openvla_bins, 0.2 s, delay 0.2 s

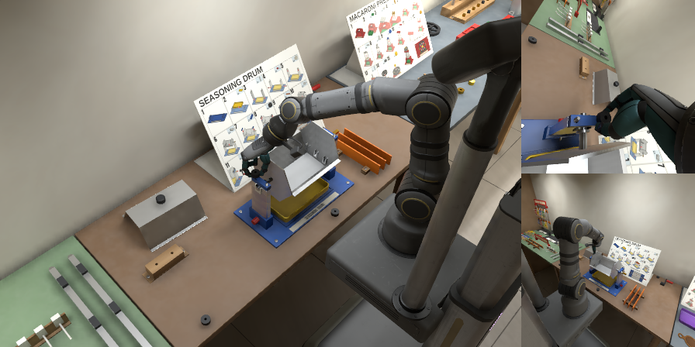R -14 -1 1291, 3 69 72, -100 9 -5, 9, tips 12 24 104, 13 54 105, 6 37 55. Base. Camera 1116, -1 -69 -72

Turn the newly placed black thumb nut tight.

128 128 128 128 162 163 0 128 128 128 128 128 128 128 128 128 128 128 128
